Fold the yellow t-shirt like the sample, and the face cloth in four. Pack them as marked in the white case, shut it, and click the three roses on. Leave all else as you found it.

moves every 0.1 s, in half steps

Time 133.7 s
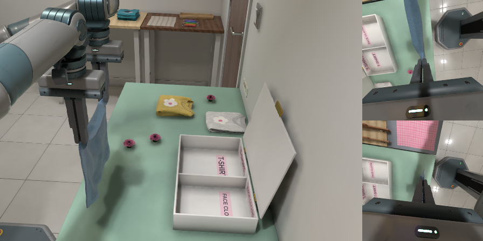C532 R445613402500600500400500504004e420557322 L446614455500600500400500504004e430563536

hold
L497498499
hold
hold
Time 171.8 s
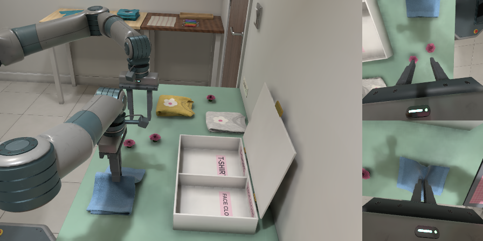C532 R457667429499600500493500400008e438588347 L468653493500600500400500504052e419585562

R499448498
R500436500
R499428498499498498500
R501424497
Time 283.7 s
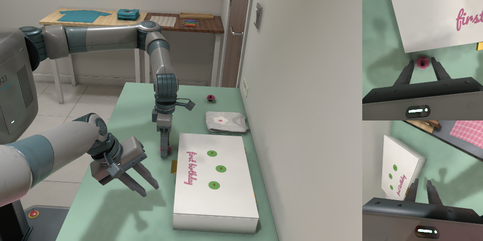C532 R485656407548585523418553476029e423572316 L491679479500600500496500400059e469597560

hold
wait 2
L498498501499500498497
hold
L498498501500500500497
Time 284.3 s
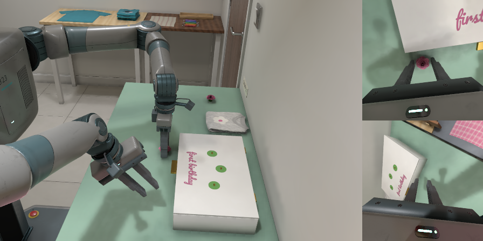C532 R485656407548585523418553476029e423572316 L491679479500600500496500400053e469597560

hold
L499498503500500500497
hold
L499498503500500500497
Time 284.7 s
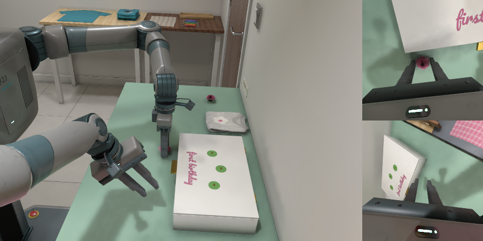C532 R485656407548585523418553476029e423572316 L491679479500600500496500400047e469597560

L498498501
L498498501500500500497
hold
L498498501500500500497
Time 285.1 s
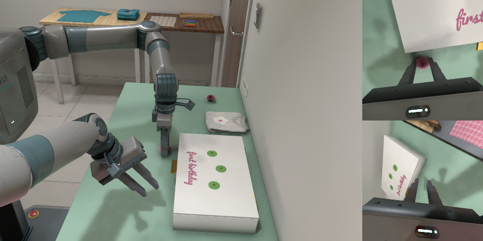C532 R485656407548585523418553476029e423572316 L491679479500600500496500400043e469597560

hold
L498498501500500500497
hold
L498498501499500498497
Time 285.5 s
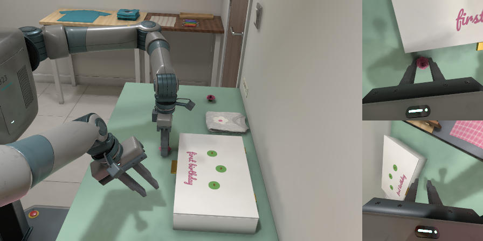C532 R485656407548585523418553476029e423572316 L491679479500600500496500400040e469597560

hold
L498500501500500500497
hold
hold
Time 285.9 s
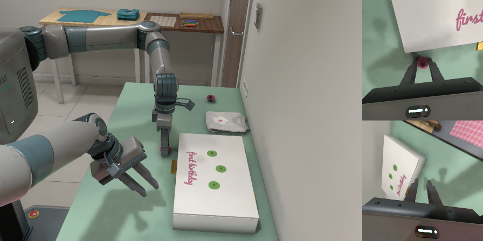C532 R485656407548585523418553476029e423572316 L491679479500600500496500400038e469597560

L498498501500500500497
hold
L498492501e500490500
L498478501
L498458501500500500497
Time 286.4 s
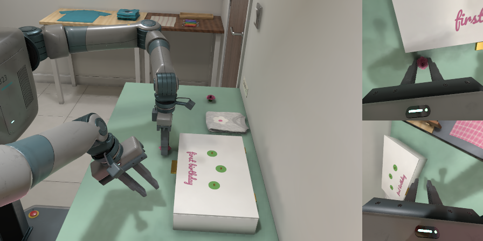C532 R485656407548585523418553476029e423572316 L491677479500600500496500400035e469596560

L497438499500500500496
L497420495500500500508
L500408487
L506406475500500500508
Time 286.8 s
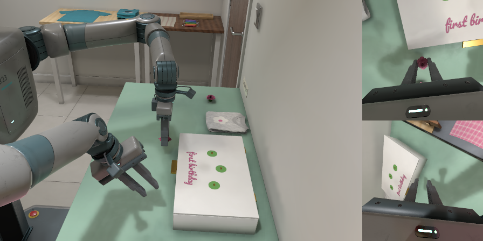C532 R485656407548585523418553476029e423572316 L491666478500600500496500400033e469590560

L514412456
L524428438
L532448423e522466416
L537468414e524482407
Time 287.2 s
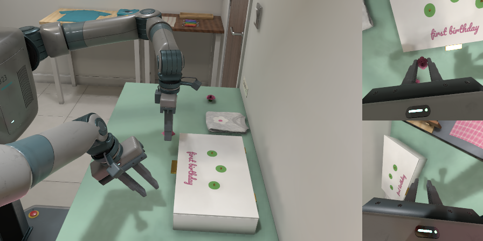C532 R485656407548585523418553476029e423572316 L495655468499600500496500400033e471583552

L541482410e524490400
L542492407
L544496406
L544498406
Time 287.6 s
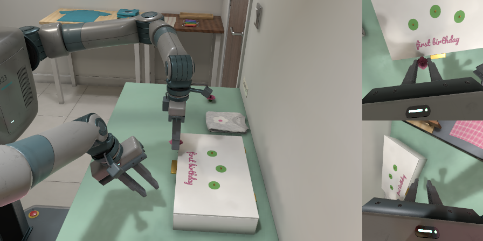C532 R485656407548585523418553476029e423571316 L502654454499600500496500400032e474582536

L547498407
L547500409
L547500409
L547502411
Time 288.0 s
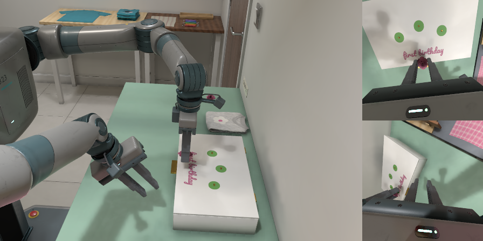C532 R485656407548585523418553476029e423571316 L509654439499600500496500400032e475584519

L545500417
L539500428e490506399
L532500443
L523500460
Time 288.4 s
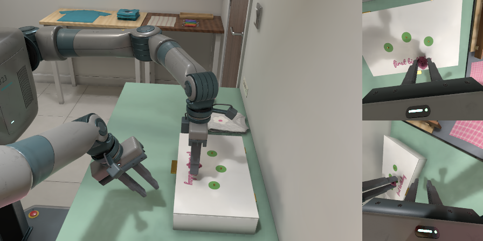C532 R485656406548585523418553476029e423571316 L515654427499600500496500400032e474585503

L513498476
hold
hold
hold
hold
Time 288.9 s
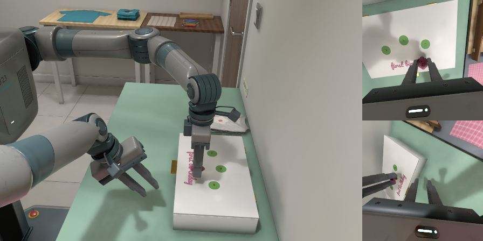C532 R485656407548585523418553476029e423571316 L517654425500600500496500400032e473585499

L504498500
L514498496
L525500492
L534502488
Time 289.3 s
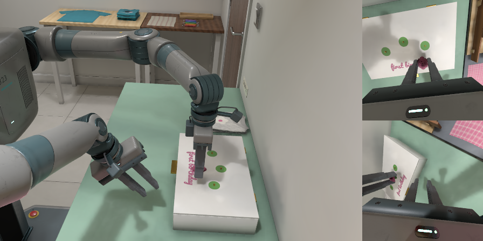C532 R485656407548585523418553476029e423571316 L519654424500600500496500400032e473586497

L544504486501498497500
L547508482
L548510484
L542514487
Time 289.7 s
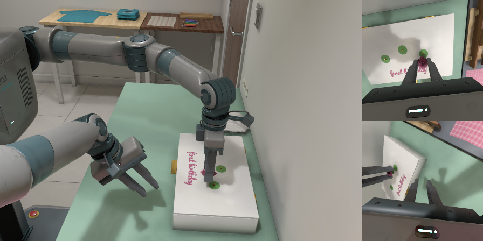C532 R485656406548585523418553476029e423571316 L526656421500600500496500400032e470588486

L531516490
L520518495
L508514498
L501508502499500498508
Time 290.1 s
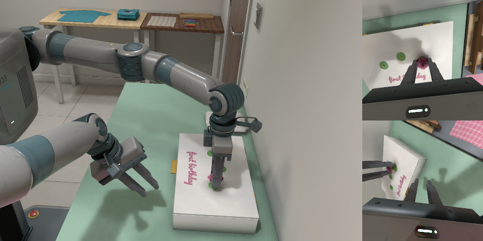C532 R485656406548585523418553476029e423571316 L530659420500600500497500400037e466591477

L497502504499500498508
L495498504500500500508
L495498504500500500508
L495498504500500500508
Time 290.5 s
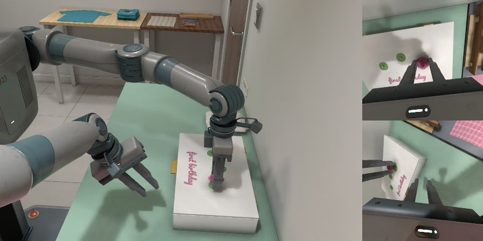C532 R485656407548585523418553476029e423571316 L531659420500600500497500400041e466592477

L495498503
L495498504500500500508
hold
hold
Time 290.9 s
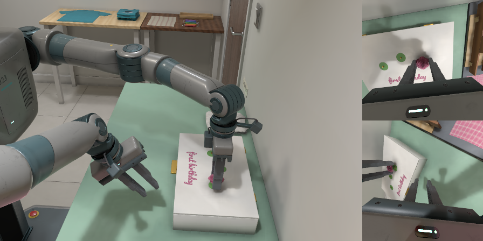C532 R485656407548585523418553476029e423571316 L531659420500600500497500400042e466592477

L495498503500500500508
hold
hold
hold
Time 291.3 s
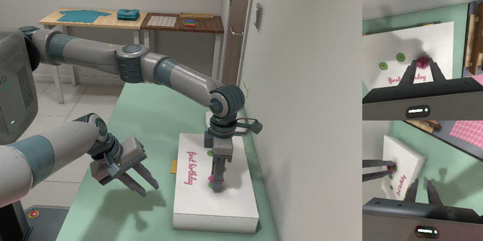C532 R485656407548585523418553476029e423571316 L531659420500600500497500400042e466592476

hold
L493498503
L491500504
hold
L494502505
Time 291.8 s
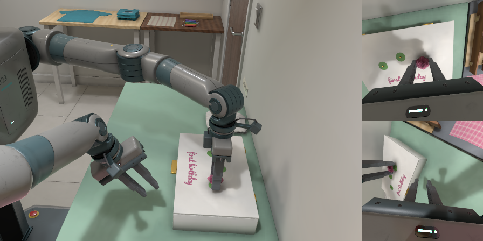C532 R485656407548585523418553476029e423571316 L530659420500600500497500400042e467592477

L494502505
L495504504
L495504504
L495504504
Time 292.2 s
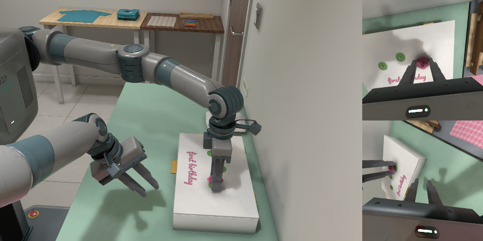C532 R485656407548585523418553476029e423571316 L530660420500600500497500400042e467592478

L495504503
L495504503
L495504503
hold
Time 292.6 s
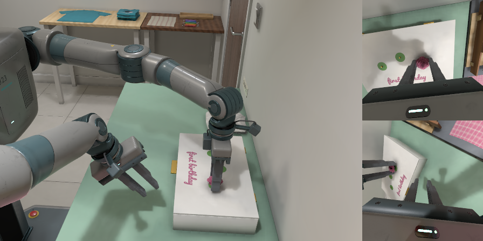C532 R485656407548585523418553476029e423571316 L530661420500600500497500400042e467593478

hold
hold
L497504504
L497508504
hold
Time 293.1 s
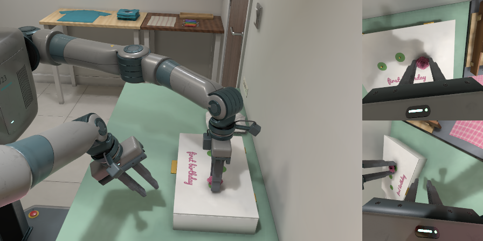C532 R484656407548585523418553476029e423571316 L530661420500600500497500400042e467593478

L495510504
hold
hold
L496510502
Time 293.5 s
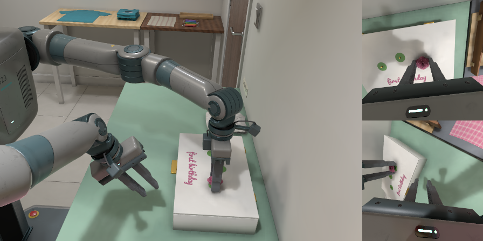C532 R484656407548585523418553476029e423572316 L530661420501600500497501400042e467593478

L496510502
L496510502
hold
hold
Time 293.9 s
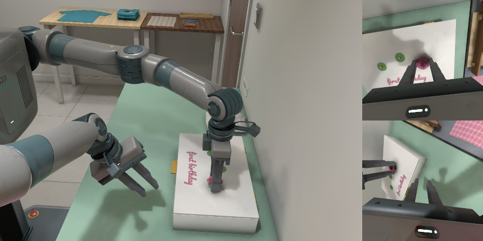C532 R484656407548585523418553476029e423572316 L530662420501600501496501400042e467593478

L496510502
hold
L496510502
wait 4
L496504502
L496502502
L496500502
hold
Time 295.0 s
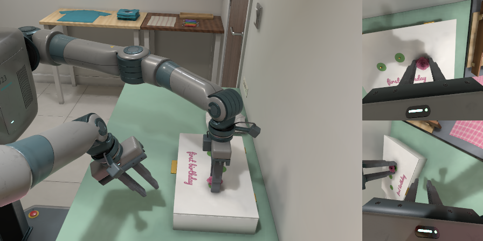C532 R485656407548585523418553476029e423572316 L530662420500600501496501400042e467594477

L496498502
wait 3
L496496502
hold
L496494502
hold
hold
L495494503
hold
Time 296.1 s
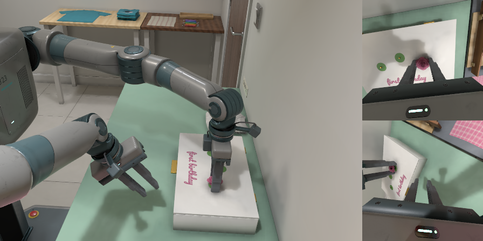C532 R485656407548585523418553476029e423571316 L530662420500600501497501400042e467593477

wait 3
L495496503
L495498503
hold
L495500503497500499518
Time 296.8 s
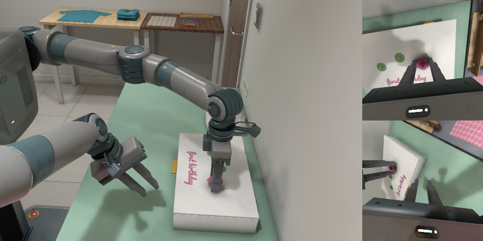C532 R485656407548585523418553476029e423571316 L530662420500600501497501400042e467593478

hold
hold
L497498504500500500500
hold
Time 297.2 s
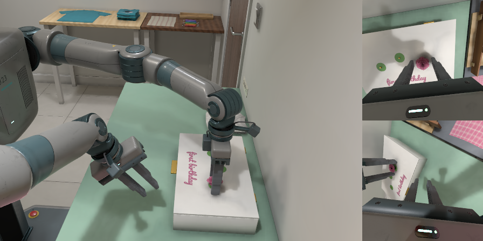C532 R485656407548585523418553476029e423571316 L530662420501600500496500400060e468593479

hold
hold
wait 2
L495498504
L495488504
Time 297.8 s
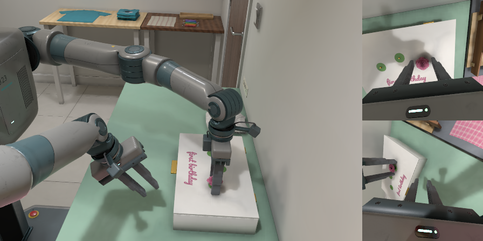C532 R485656407548585523418553476029e423571316 L530662420500600500496500400060e467593478

L495472504
L492452511500500500503
L484438518498502501500
L475440536
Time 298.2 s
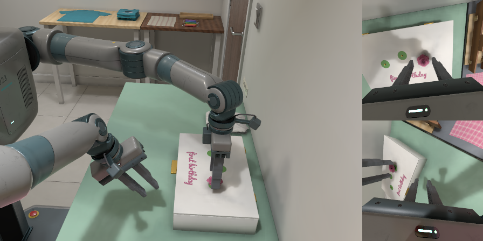C532 R485656406548585523418553476029e423571316 L529655421500600500496500400063e468590481

L461454554
L449470571e533474626
L437482583e528478639
L425492589e522484640
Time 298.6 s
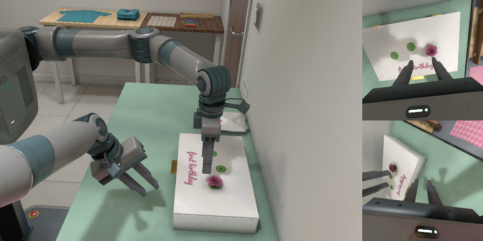C532 R485656407548585523418553476029e423571316 L522651431501600500496500400063e473585500

L415498591e515492639
L409502592501500502503e507494632
L405506589e501500623
L404508588e495500615
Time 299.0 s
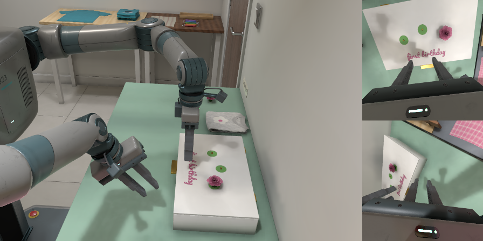C532 R485656407548585523418553476029e423571316 L509651445501600500496500400066e475583522

L403510586e491502611
L403510586e487502604
L401512585e484502601
L400514583499500503503
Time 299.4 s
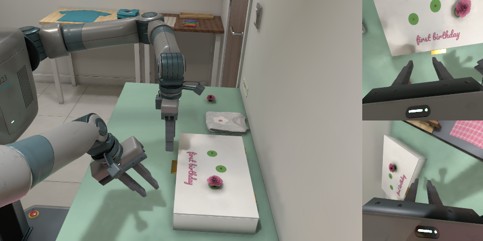C532 R485656407548585523418553476029e423572316 L495653458501600500496500400066e474583539

L399518581
L401520580
L400524578
L402530578
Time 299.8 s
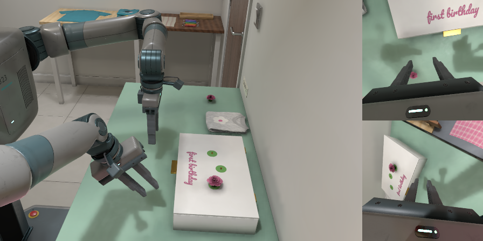C532 R485656407548585523418553476029e423572316 L480656471501600499496499400069e470584554

L403538575
L406546571501500502503
L411548564
L418550556e478528548
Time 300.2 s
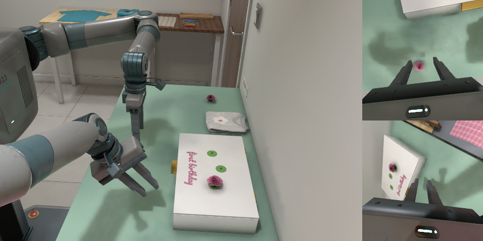C532 R485656407548585523418553476029e423572316 L466663481501600499496499400072e466588565

L431546546
L446540536
L465526523
L480514514
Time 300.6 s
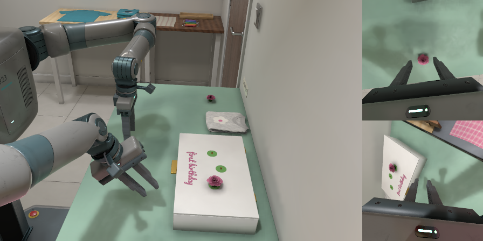C532 R485656407548585523418553476029e423572316 L458669487500600499496499400072e464592571

hold
hold
hold
L497502499
L498508496500498500497
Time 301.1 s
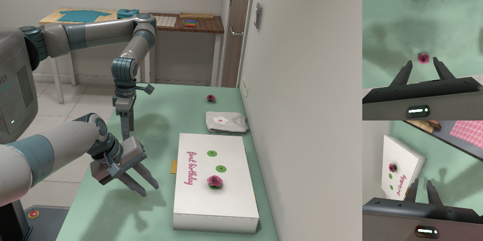C532 R485656407548585523418553476029e423572316 L457670487500600500496500400071e464593572

L498514496503498501496
L498520496503498501497
L499524498
L497528499500500500497
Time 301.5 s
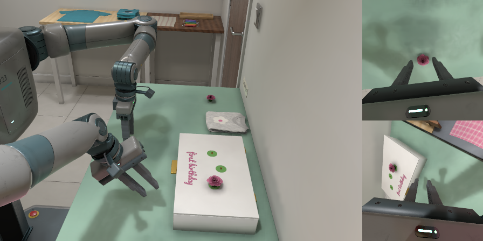C532 R485656407548585523418553476029e423572316 L457673487500600501497501400063e464594570

L496528502
L496526502499500498497
L498522501
L498518501
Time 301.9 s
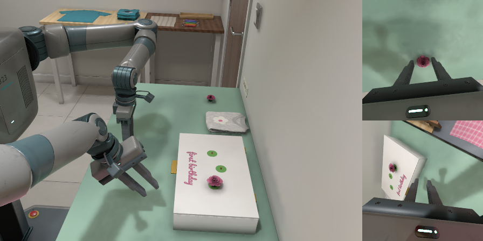C532 R485656407548585523418553476029e423572316 L457677487500600501497501400060e465598570

hold
hold
hold
L498500501500500500497
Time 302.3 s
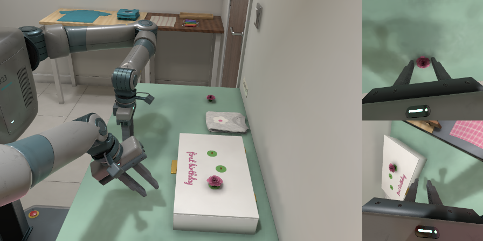C532 R485656407548585523418553476029e423572316 L457678487500600500497500400059e465599570

L498498501500500500497
hold
L498498501
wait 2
L498498501500500500497
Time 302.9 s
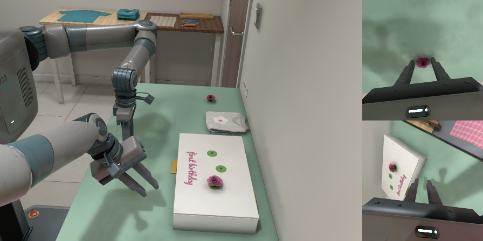C532 R485656407548585523418553476029e423572316 L457678487500600501497501400054e465599570

hold
L498498501500500500497
hold
L498500501500500500497
